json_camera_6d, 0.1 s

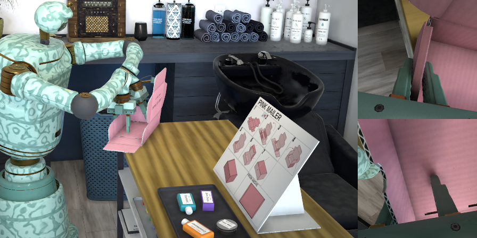R -232 42 2127, 0 95 31, 98 6 -17, 37. L -134 -15 2247, 38 90 20, -21 30 -93, 15. Base. Camera 741, 4 -95 -32
{"right": {"position": [-0.232, 0.042, 2.127], "rotation": [0.183, -0.306, 0.934, 0.983, 0.060, -0.173], "gripper": 0.037}, "left": {"position": [-0.134, -0.015, 2.247], "rotation": [0.901, -0.315, -0.299, -0.205, 0.297, -0.932], "gripper": 0.015}, "base": [0.000, 0.000, 0.000]}

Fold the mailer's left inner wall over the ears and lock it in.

{"right": {"position": [-0.232, 0.051, 2.131], "rotation": [0.178, -0.304, 0.936, 0.984, 0.083, -0.160], "gripper": 0.037}, "left": {"position": [-0.120, -0.012, 2.251], "rotation": [0.851, -0.411, -0.327, -0.206, 0.313, -0.927], "gripper": 0.000}, "base": [0.000, 0.000, 0.000]}
